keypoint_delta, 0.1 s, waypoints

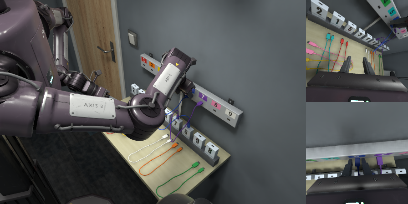R 154 580 763, 42 84 34, 63 0 -78, 28. L -165 647 773, 78 63 5, 50 -57 -65, 36. Base. Camera 796, 0 63 77, 100 0 0

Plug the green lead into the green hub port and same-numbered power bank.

R500499499499500500499500499 L500500499 B500500500
